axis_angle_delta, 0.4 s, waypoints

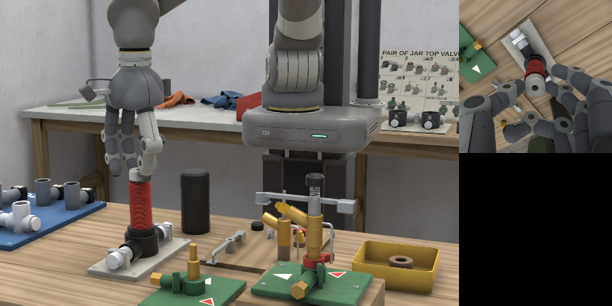R 591 -135 176, 0 0 -100, -63 -78 0, 30, tips 0 -28 175, 30 32 178, 0 25 180, -30 -25 119. Camera 1680 459 456, -91 -35 -21, -36 93 -1

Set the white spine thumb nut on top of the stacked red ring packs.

position: -0.1 0.1 -0.1; rotation: -0.01 0.00 -1.00 48.3; gripper: 1.6; thumb: 0.0 -0.1 0.2; index: 0.0 0.0 0.1; middle: 0.0 -1.0 -0.3; ring: 0.0 0.0 0.0
